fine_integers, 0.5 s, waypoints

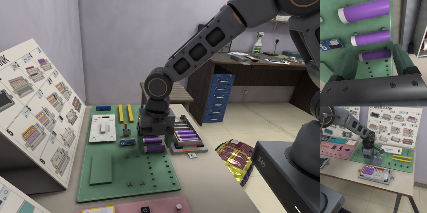R 505 -96 834, 0 0 -100, -99 -15 0, 74. Base. Camera 555 385 1192, -10 -89 -44, -99 7 9
50543,-9589,83377,-23850,20424,35,7383,0,0,0

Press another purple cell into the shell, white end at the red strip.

50528,-9574,83188,-23853,20421,34,3383,10,-2,1
